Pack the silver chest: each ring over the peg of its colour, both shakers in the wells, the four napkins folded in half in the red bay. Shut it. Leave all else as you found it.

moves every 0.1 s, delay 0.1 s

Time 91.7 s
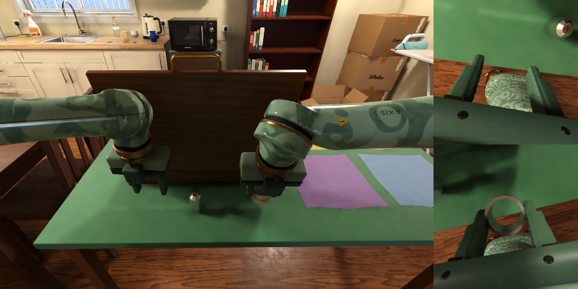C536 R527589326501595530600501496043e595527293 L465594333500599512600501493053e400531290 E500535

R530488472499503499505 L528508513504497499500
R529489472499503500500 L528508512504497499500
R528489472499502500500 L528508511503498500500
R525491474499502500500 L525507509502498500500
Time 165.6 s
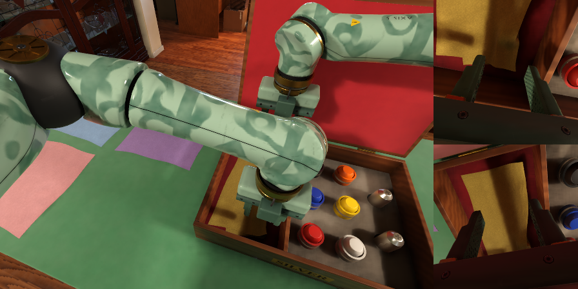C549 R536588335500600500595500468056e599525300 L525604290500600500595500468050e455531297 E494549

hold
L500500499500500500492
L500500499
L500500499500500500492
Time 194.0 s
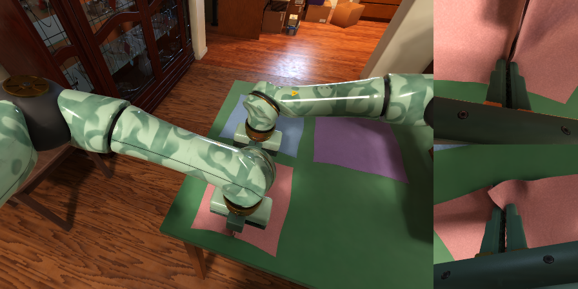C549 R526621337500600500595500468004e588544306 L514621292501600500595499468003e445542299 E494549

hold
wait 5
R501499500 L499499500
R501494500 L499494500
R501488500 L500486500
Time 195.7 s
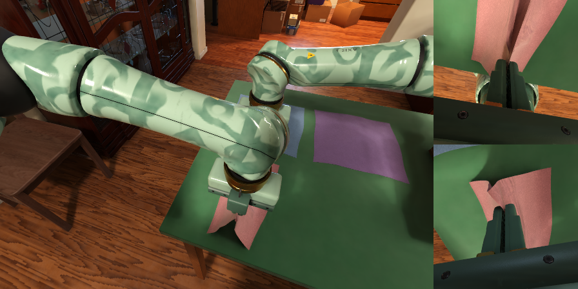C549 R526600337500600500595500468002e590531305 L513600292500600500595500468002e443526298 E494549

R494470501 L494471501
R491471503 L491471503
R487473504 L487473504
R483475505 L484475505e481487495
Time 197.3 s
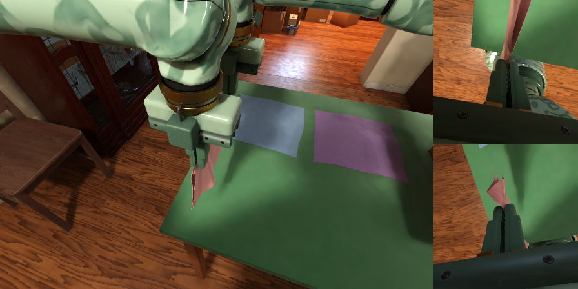C549 R507570343500600500595500468002e570515307 L495570299500600500595500468002e423508290 E494549

hold
hold
hold
hold
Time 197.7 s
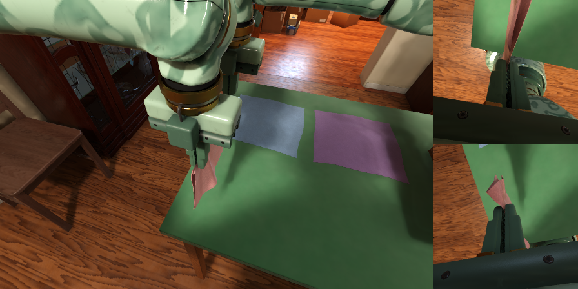C549 R507570343500600500595500468002e570515307 L495570299500600500595500468002e423508290 E494549

hold
hold
hold
hold
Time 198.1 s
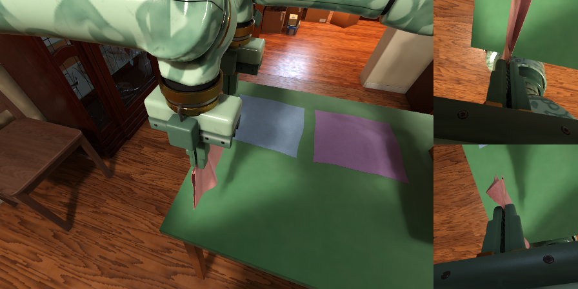C549 R507570343500600500595500468002e570515307 L495570299500600500595500468002e423508290 E494549

R500500500500500499500
B499497500
B499493500
R501499499 L501499499 B498488500
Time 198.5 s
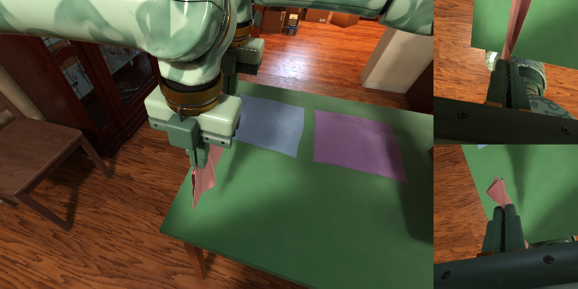C549 R507570343501600500595499468002e570515307 L495570299500600500595500468002e423508290 E494549

B497483500
B496478500
B495473500
B494469500
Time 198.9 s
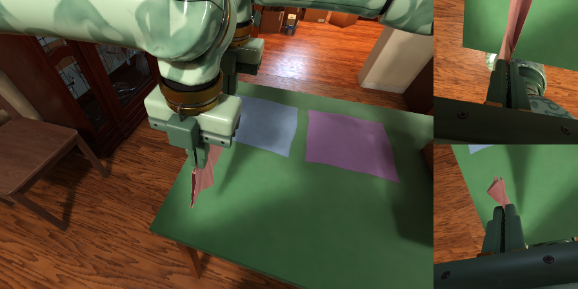C549 R507570343501600500595499468002e570515307 L495570299500600500595500468002e423508290 E494549

B494465500
B493461500
B492457501
B491454501
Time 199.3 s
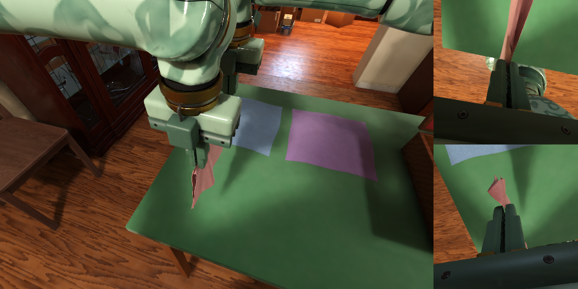C549 R507570343501600500595499468002e570515307 L495570299500600500595500468002e423508290 E494549

B491451500
B491448500
B490446500
B489443500
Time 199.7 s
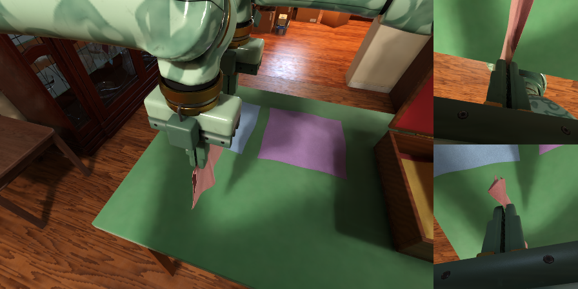C549 R507570343501600500595499468002e570515307 L495570299500600500595500468002e423508290 E494549

B489442500
B489441500
B489440500
B489439501
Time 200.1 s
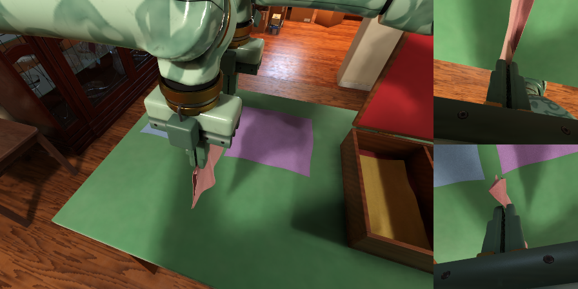C549 R507570343501600500595499468002e570515307 L495570299500600500595500468002e423508290 E494549

B489439501
B489439500
B489440500
B489441500
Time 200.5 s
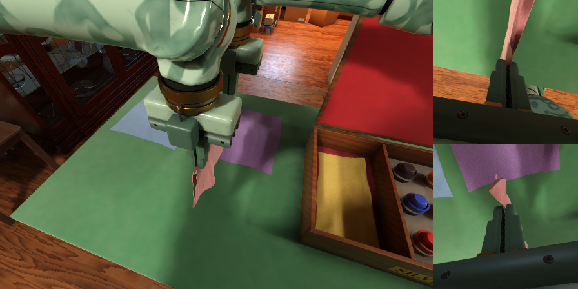C549 R507570343501600500595499468002e570515307 L495570299500600500595500468002e423508290 E494549

B490443500
B490445500
B490447500
B491450500
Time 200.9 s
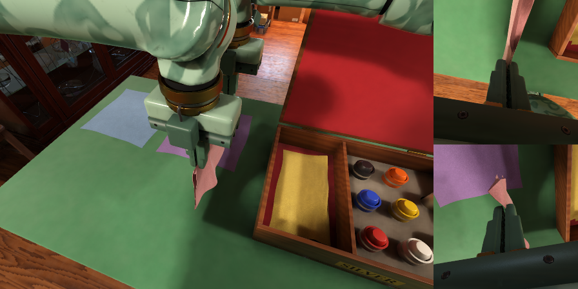C549 R507570343501600500595499468002e570515307 L495570299500600500595500468002e423508290 E494549

B491453500
B492456500
B493459501
B493463501
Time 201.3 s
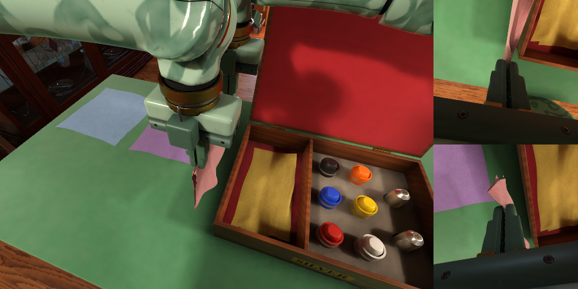C549 R507570343501600500595499468002e570515307 L495570299499600500595500468002e423508290 E494549

B494467500
B495472500
B496476500
B496481500
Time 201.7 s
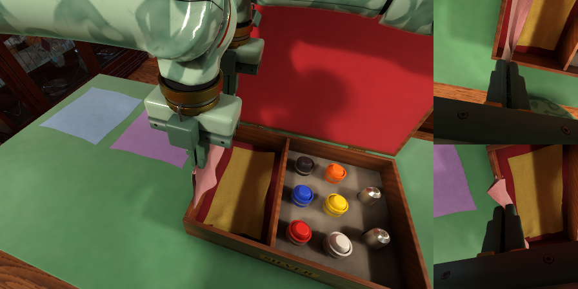C549 R507570343500600500595499468002e569515307 L495570299499600500595500468002e422508290 E494549

B497485500
B498490500
hold
hold
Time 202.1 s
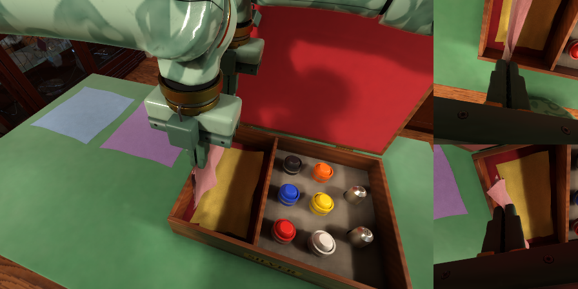C549 R507570343500600500595499468002e570515307 L495570299499600500595500468002e422508290 E494549

hold
hold
hold
hold
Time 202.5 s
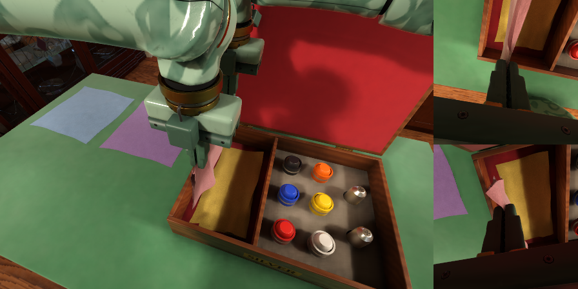C549 R507570343501600500595499468002e570515307 L495570299500600500595500468002e423508290 E494549

hold
hold
R499502500 L499502500
R498505500 L497505500
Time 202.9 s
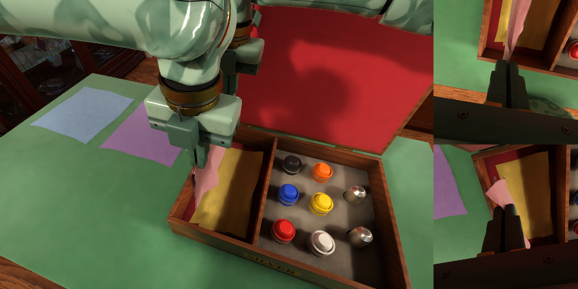C549 R507570343501600500595499468002e570515307 L495570299500600500595500468002e423508290 E494549

R496508501 L495508500
R494510501 L495510500
R493513502 L494513501
R493516502 L492516501
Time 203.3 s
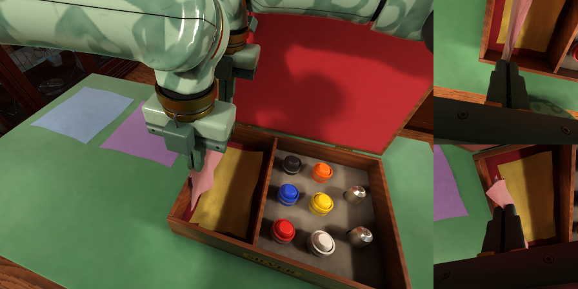C549 R506574344501600500595499468002e568517308 L493573299500600500595500468002e421510291 E494549

R493518502 L491518501
R493517502 L492518501
R494517502 L494517501
R496518502 L495518501
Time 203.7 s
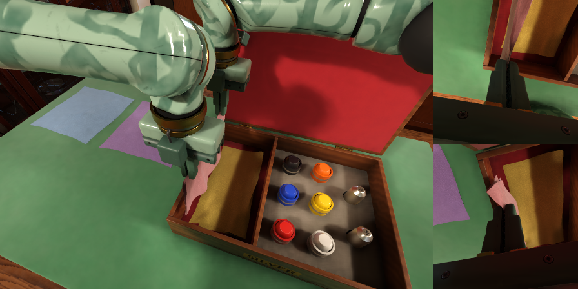C549 R502581345501600499595499468002e565521309 L490581300500600500595500468002e418515292 E494549

R498519501 L497519500
R501518499 L500519499
R505517497 L505517497
R510515496 L509515496
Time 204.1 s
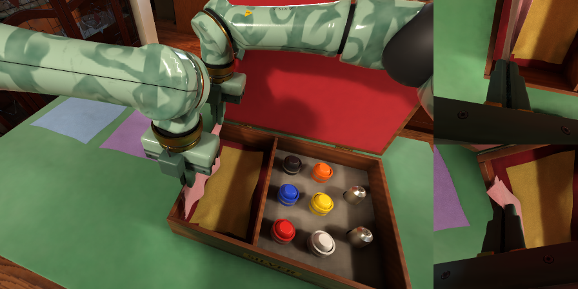C549 R501589345501600499595499468002e564526310 L488589301500600500595500468002e417521293 E494549

R514512495 L513513495
R516509495 L515510494
R516508494 L516508494
R516509494500500501500 L516509494500500501500
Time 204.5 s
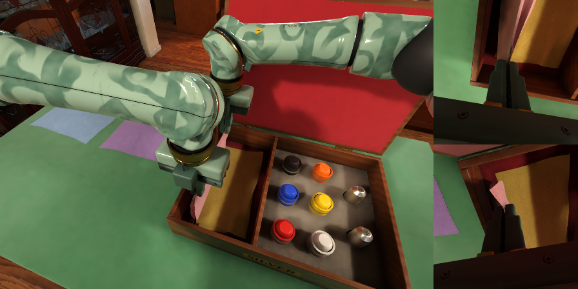C549 R507595343501600500595499468002e570529310 L493595299499600500595500468002e422524295 E494549

R515510494501500502500 L516510494501500502500e520507505
R515510494501500503500 L516510494501500502500
R514510494501500504500 L515510494501500503500
R514510495501500504500 L513511495502500504500
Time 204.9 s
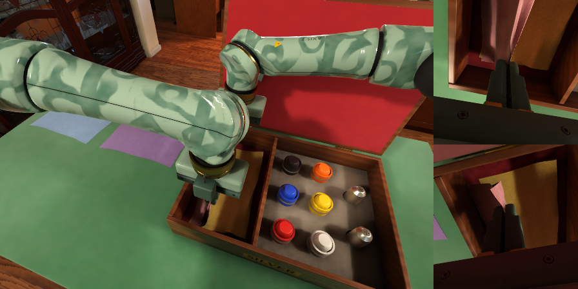C549 R513599341498600501595502468002e579531309 L500599297497600500595503468002e431527297 E494549

R513512495502500504500 L513512495502501504500
R512513495502500505500 L512512496502501505500
R511513495502500505500 L512513496502500505500
R511514496501500505500 L511514496502500504500
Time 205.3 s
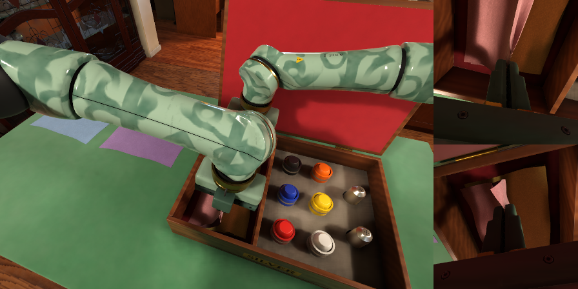C549 R519605339491600503594509468002e588536306 L506605295490599503594510467002e442528298 E494549

R510515496501500505500 L510515496502500504500
R509515496502500505500 L509515496502500504500
R508513496 L508513497501500503500
R506511497501500502500 L506511498501500502500
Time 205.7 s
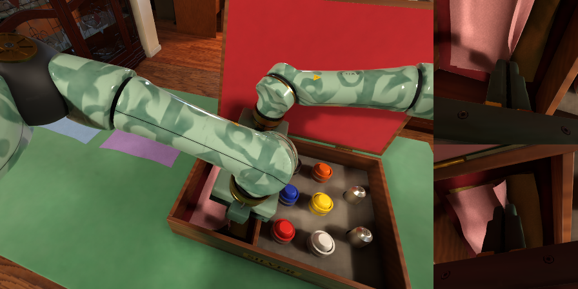C549 R523611338484599505593517468002e596541303 L510611293484598506593517468002e452531298 E494549

R504508498 L504508498
R503505498500500501500 L504506498
R502503499
hold
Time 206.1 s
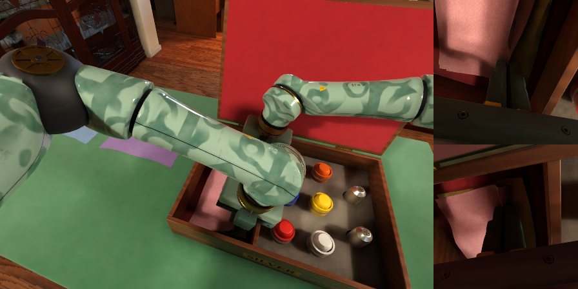C549 R525615337482598506593519468002e598543301 L513615293482598506593519468002e456533297 E494549

L499499500500500501500
hold
hold
R500499499500500500522 L500500499500500500522
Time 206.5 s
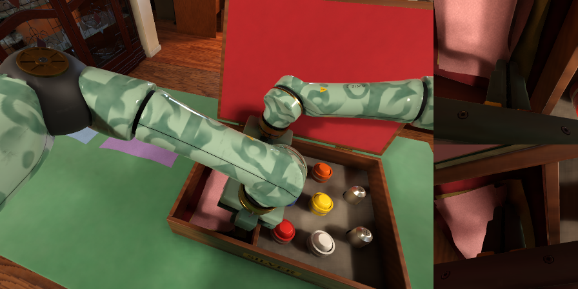C549 R526615337481598506593520468002e598544301 L513615293481598506593520468002e456533297 E494549

hold
hold
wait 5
L500499500
R500496499 L500495500
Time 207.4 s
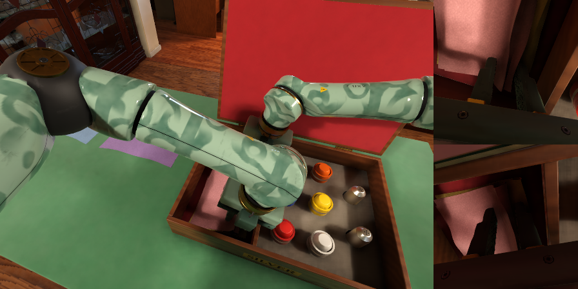C549 R526615337481598506593520468024e599543301 L513616292481598506593520468024e456533297 E494549

R500491499 L500491500
R500485500 L501486499
R500481500 L500481499
R498477501 L498476500
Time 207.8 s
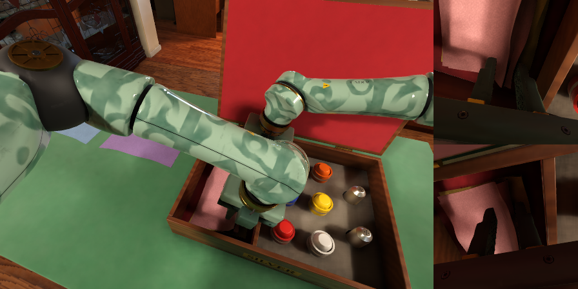C549 R526612337481598506593520468024e599542301 L513612292481598506593520468024e456531297 E494549

R494474502 L494473502500500499500
R490473503499501497500 L491473503499500497500e479487501
R488474504498501494500 L488475503498500494500
R486476505497500492500 L486477504497500492500
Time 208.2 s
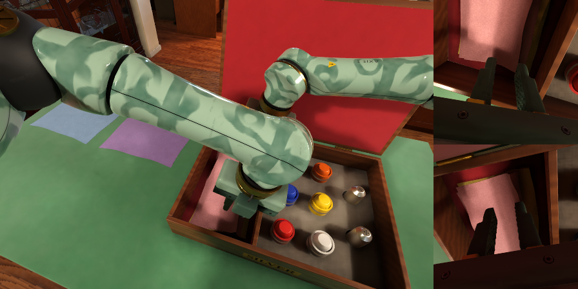C549 R523601338483598506593518468024e597536302 L511601293483598506593518468024e451524297 E494549

R486477505497500491500 L486478504497500491500
R488480504497501492500 L487481504497500492500
R490483503498500493532 L489484503498500494532
R492488502499500496500 L492488502499500496500
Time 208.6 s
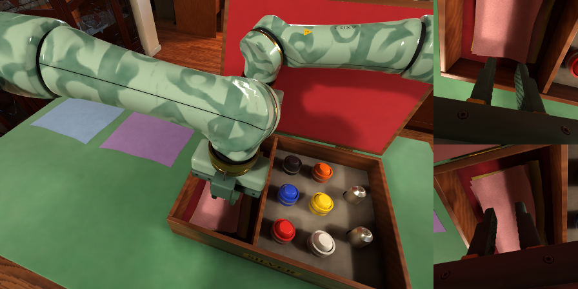C549 R518592340495600501594505467024e585528306 L505592295496600502594504467024e436521297 E494549

R494491502500500498500 L494491501
R497495501500500499500 L497495501499500499500
hold
L500500499500500500500
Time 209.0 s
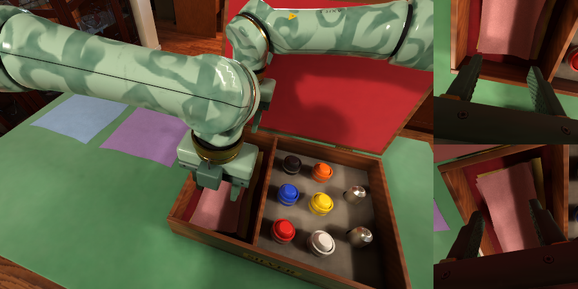C549 R515588341499600500594501467056e580524307 L502588296500600500594500467056e430520296 E494549

hold
hold
L500499500
hold
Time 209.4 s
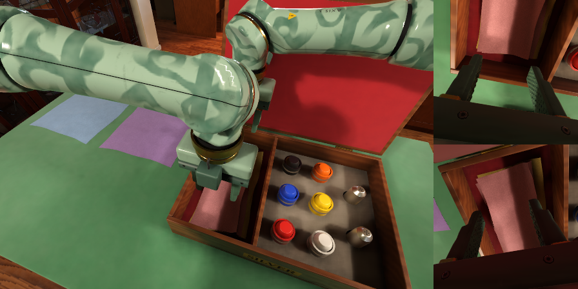C549 R515588341499600500594501467056e580524307 L502588296500600500594500467056e430520296 E494549

hold
hold
B501502500
B503506500
B506513500
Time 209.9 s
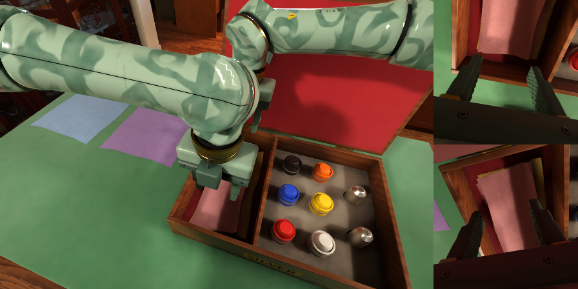C549 R515588341499600500594501467056e580524307 L502588296500600500594500467056e430520296 E494549

B509520500
B511526500
B514532500
B516537500
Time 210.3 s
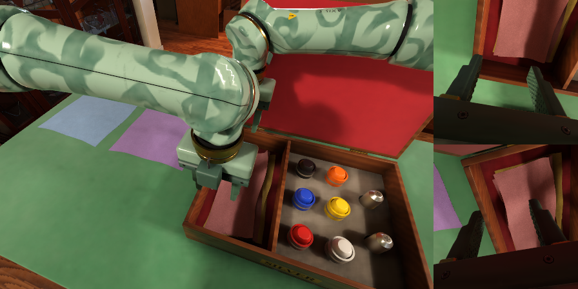C549 R515588341499600500594501467056e581524307 L502588296500600500594500467056e432520295 E494549

B518541500
B520544501
B522547501
B522548500
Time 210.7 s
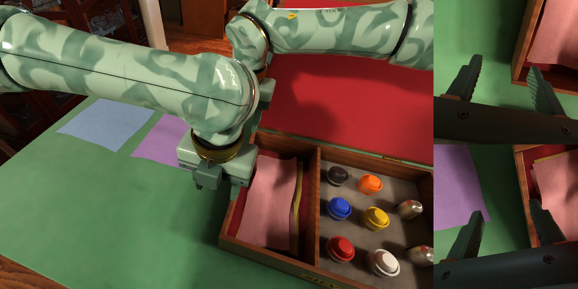C549 R515588341499600500594501467056e582524306 L502588296500600500594500467056e433520295 E494549

B522549500
B521548500
B521547500
B520544500
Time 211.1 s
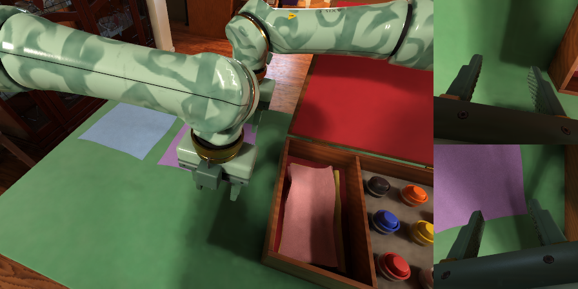C549 R515588341499600500594501467056e583524306 L502588296500600500594500467056e433520295 E494549

B518541500
B516537500
B514532500
B511525501
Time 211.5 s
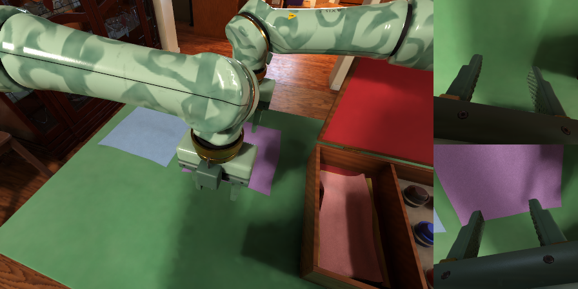C549 R515588341499600500594501467056e582524307 L502588296500600500594500467056e432520295 E494549

B509519501
B506513500
hold
hold
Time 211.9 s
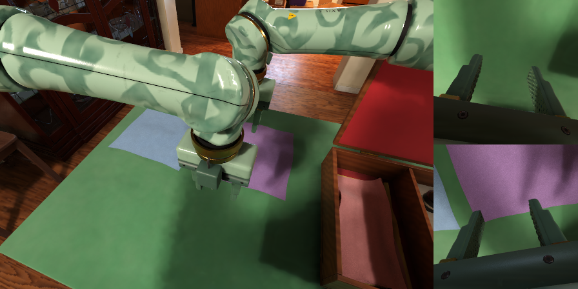C549 R515588341500600500594500467056e580524307 L502588296500600500594500467056e431520296 E494549

hold
hold
hold
hold
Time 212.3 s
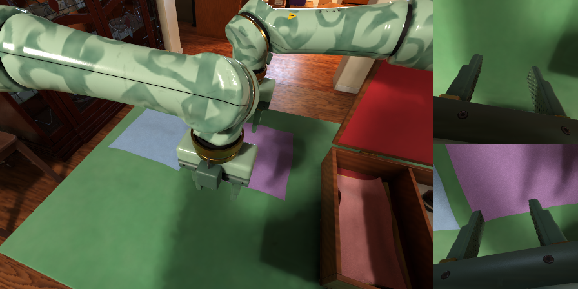C549 R515588341499600500594501467056e580524307 L502588296500600500594500467056e430520296 E494549

hold
R503500504 L503500504
R506501509501500500500 L505501510501500500500
R510503515502500499500 L508503516502500499500
